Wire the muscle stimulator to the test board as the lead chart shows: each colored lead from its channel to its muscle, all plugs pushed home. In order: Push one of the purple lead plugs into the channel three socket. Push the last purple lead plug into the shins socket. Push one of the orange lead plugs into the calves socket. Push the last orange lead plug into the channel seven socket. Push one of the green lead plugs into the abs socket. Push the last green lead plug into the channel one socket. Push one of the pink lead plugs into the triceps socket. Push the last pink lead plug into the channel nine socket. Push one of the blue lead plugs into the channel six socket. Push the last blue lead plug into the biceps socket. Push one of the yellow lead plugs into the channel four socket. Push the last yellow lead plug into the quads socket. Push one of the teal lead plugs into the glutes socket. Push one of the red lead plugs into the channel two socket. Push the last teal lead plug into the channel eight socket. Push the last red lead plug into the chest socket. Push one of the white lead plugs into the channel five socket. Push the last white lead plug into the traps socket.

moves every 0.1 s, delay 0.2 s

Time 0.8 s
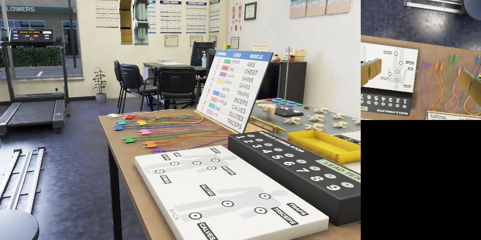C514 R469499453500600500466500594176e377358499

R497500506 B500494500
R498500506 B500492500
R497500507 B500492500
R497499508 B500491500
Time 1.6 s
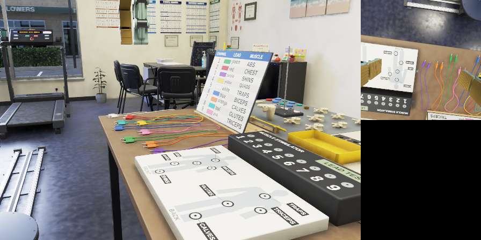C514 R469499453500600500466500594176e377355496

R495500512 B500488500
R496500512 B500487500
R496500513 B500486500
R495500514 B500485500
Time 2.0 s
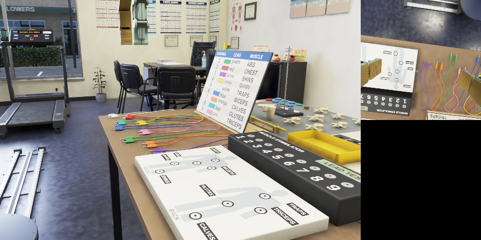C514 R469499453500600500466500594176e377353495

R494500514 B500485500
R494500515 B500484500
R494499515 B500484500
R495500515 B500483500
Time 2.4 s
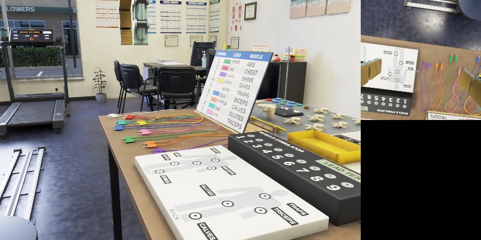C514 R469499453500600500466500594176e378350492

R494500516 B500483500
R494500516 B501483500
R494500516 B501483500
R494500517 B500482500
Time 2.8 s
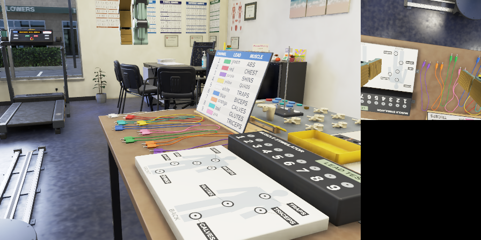C514 R469500453500600499466501594176e378348489

R494500517 B499482500
R494499517 B500482500
R493500518 B501482500
R494500517 B500482500
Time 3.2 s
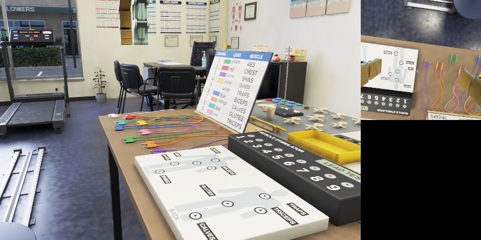C514 R469499453500600499466501594176e379345485

R494500517 B499481500
R493499517 B500481500
R494500517 B501482500
R493500517 B500482500
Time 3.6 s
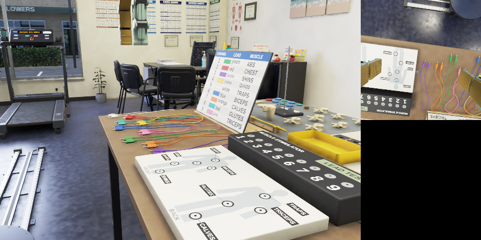C514 R469499453500600499466501594176e379343482

R494500517 B500482500
R494500516 B500482500
R495500517 B500482500
R493499516 B500483500
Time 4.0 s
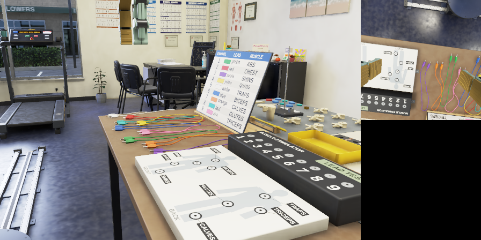C514 R469499453500600499466501594176e380341479

R495500516 B500483500
R494501516 B500484500
R494500515 B500484500
R495500514 B500485500
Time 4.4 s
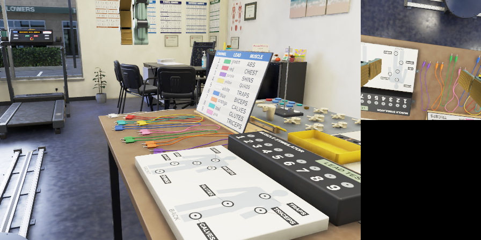C514 R469499453500600499466501594176e381340476

R495499514 B500485501
R495500514 B500486500
R495500513 B500486500
R496500512 B500487500
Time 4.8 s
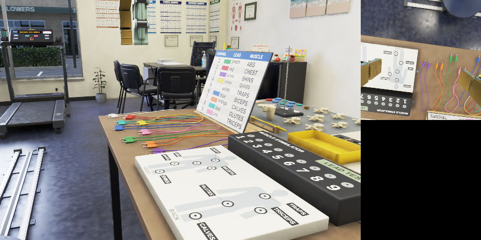C514 R469499453500600500466500594176e381338473

R496500511 B500487500
R495500511 B500488500
R496500510 B500489500
R497500510 B500490500
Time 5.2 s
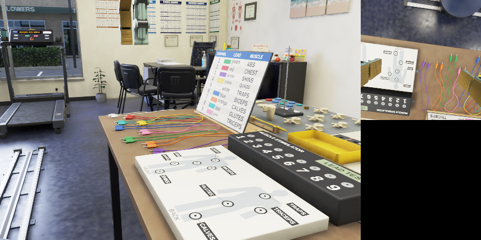C514 R469499453500600500466501594176e382337470

R497500509 B500491500
R497500508 B500491500
R497499507 B500492500
R497500507 B500493500
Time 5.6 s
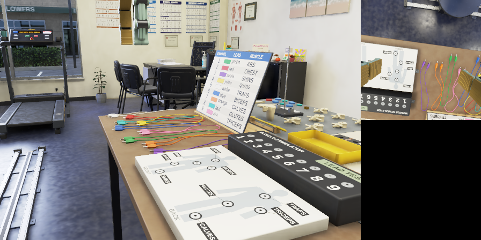C514 R469499453500600500466500594176e382337468

R497500506 B501494500
R498500505 B500495500
R499500504 B500495500
R498499503
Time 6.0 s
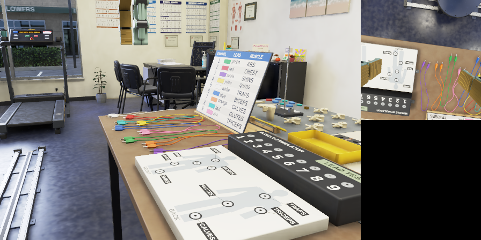C514 R469499453500600500466500594176e382336467

B500497500
R499500501
hold
R501501501
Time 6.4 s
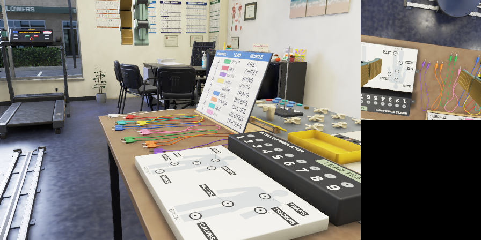C514 R469499453500600500466500594176e382336466

hold
R500500500
hold
hold
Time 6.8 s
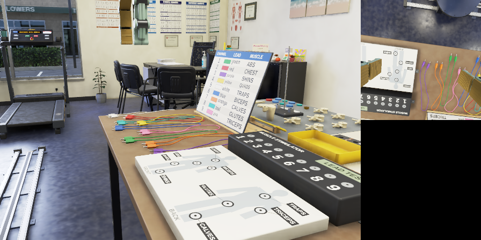C514 R469499453500600500466500594176e382336466

hold
R502506502499501503472
R504514504499502506460
R508527508498503512460
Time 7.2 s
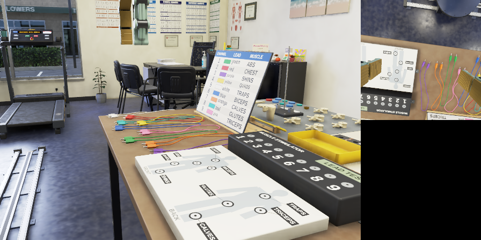C514 R469499453500600500466500594176e384337466

R509535510496504516460
R512541512496505518460
R511541512496505518460
R510540511496504516460
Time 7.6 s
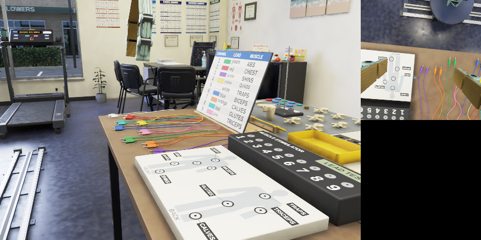C514 R473511456482598497471498596142e404350468

R510540512496504515460
R509538511497504515460
R510538510497504515460
R509538511497504514460
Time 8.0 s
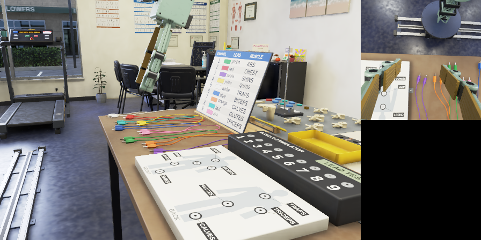C514 R477527461459591494478497598084e428372472

R509537511497504514461
R508536510497504514500
R509537510497504514500
R508534510497504514500
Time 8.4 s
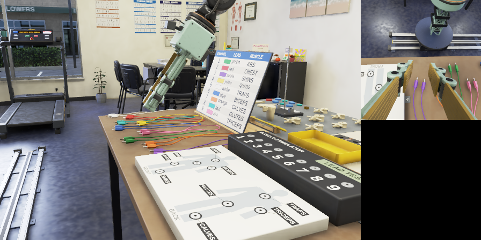C514 R481541465440580493485497599026e446398474

R508532510498503513500
R508531510498503513500
R507528509498503512500
R506525509498503510500
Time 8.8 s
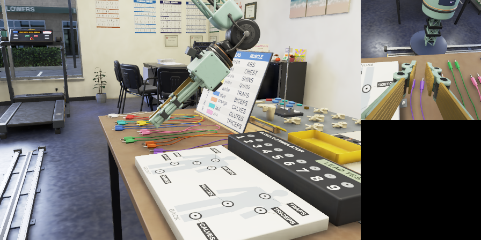C514 R484555470425566493490499599023e459426477

R504517507
R503510505
hold
R501502501
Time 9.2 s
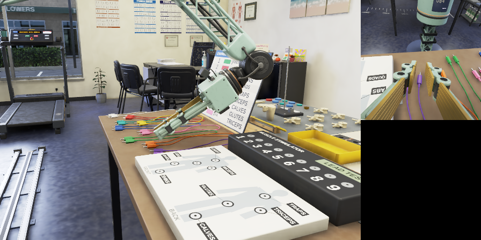C514 R487564473418557494493500600023e464442478

hold
R500500500
R500502500500500500497
R500507500
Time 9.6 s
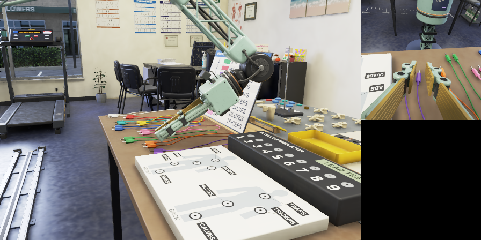C514 R487564473418557494493500600023e464442478

R500514500500499500500
R500520499
R500521500500499500500
R500518500
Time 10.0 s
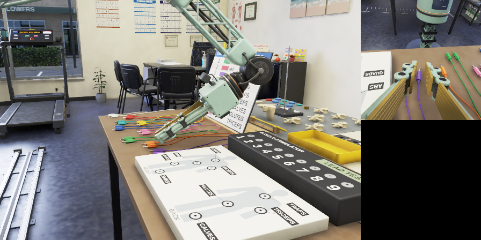C514 R487568473418557494492500600020e464447478

R500511500
hold
R500502500
hold
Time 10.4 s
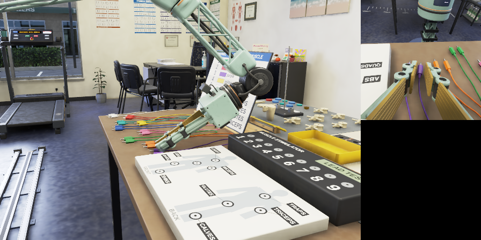C514 R487575473418557493492500600020e465451479

hold
R500500500500500500490
R500500500500500500490
R500500500500500500480
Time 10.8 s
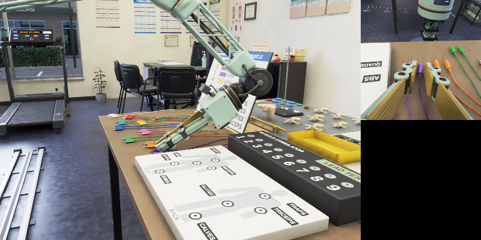C514 R487575473418557493492500600020e465451479

hold
hold
hold
hold
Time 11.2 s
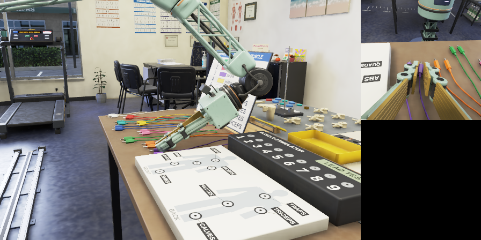C514 R487575473418557493492500600012e465451479

hold
R502493499
R504485499
R507474498500499499500
R510468498501499498500
R513464497503498493500
R515464495505496489500
